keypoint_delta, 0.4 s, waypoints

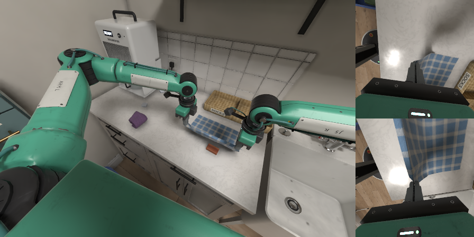R 253 448 267, 0 100 1, 54 -1 84, 2. L 39 448 404, 1 100 0, 54 -1 84, 2. Base. Head 22 46. Camera 576, 0 72 69, 100 0 0

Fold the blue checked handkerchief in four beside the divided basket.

R508500510502500504498500496 L508500512498500496502500504 B500500500 E499500
